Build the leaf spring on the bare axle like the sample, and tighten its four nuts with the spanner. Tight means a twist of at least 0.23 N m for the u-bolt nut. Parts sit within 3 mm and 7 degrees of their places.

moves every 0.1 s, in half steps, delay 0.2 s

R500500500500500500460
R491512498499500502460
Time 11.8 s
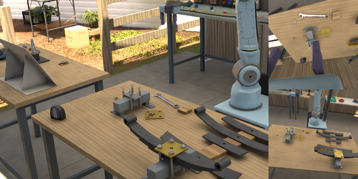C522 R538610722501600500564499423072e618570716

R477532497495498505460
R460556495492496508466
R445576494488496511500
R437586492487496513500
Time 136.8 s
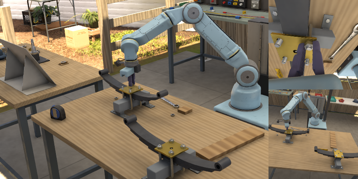C522 R484676708500600500558500581016e559595722

R503500493500606500500
R503500493500608500500
R500500492500608500500
R500500492498610500500
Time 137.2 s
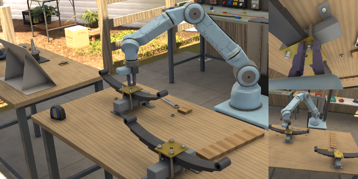C522 R485676706500600500599500511016e560594716

R498500492498610500500
R496500493500610500500
R495500495500608500500
R495500495498610500500
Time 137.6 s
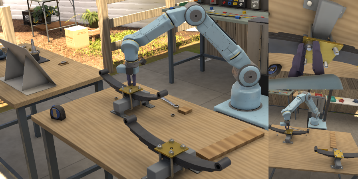C522 R484676705500600500575500434016e560594709

R493500497498608500500
R493500497500608500500e495510462
R494500499500608498500
R494500501498610499500
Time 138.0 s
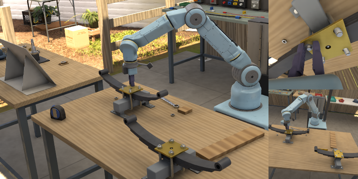C522 R483676704500600500513500401016e559596701

R495502503498610500500
R495502503500610500500
R497502505500610500500
R497502505498608500500
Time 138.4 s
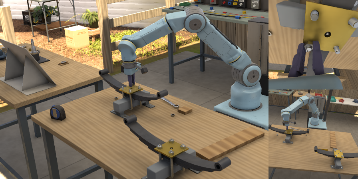C522 R481676705500600500428500431016e558598694

R499502506498610500500
R499502506498608500500
R501502506498608500500e495522460
R503502505498610500500
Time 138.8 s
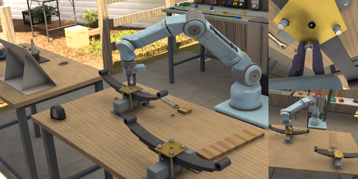C522 R481676706500600500400500496016e557602687

R505502505500608500500
R507502504500608500500
R507502503498608500500
R509504502498604500500
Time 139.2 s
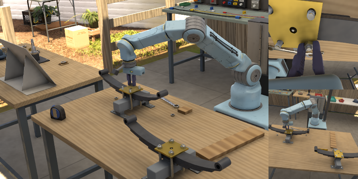C522 R481676708500600500429500570016e556607678

R506504501500580500500
R506504499500556500500
R506504499500548500500
R506504499500546500500
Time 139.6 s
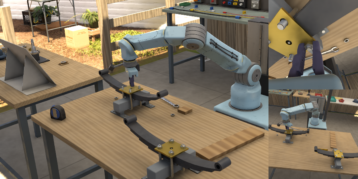C522 R483676708500600500489500599016e555612672

R506504499500544500500
R504504499500540500500
R503504497500524500500
hold
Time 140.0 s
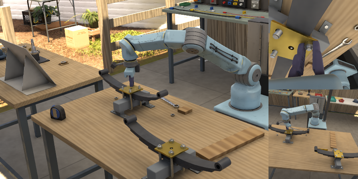C522 R483676708500600500523500597016e554616669

hold
R500500500500500500500
hold
hold
hold
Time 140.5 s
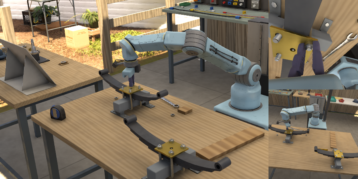C522 R483676708500600500530500595016e554616668

R500500500500500500500
hold
hold
hold
R500500500500500500510
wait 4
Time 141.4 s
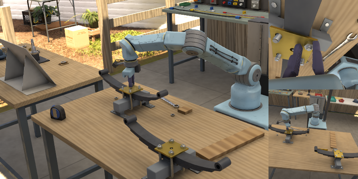C522 R483676708500600500530500595026e554616668

R500486502
R503468505
R504454507498498500500
R499450506499498502500
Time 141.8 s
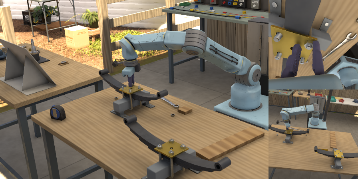C522 R484673709500600500530500595026e555614669

R490462519502490516500
R480482539502482534500
R472496558501474549500
R466496567501468557500
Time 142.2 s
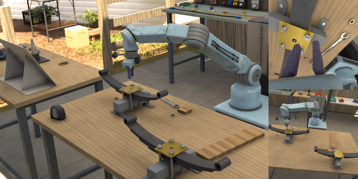C522 R481665715482598500520504598026e558609672

R465496570502466561500
R470502564502470555500
R474506555503476549500e509456576
R477512551503476547500e507458595
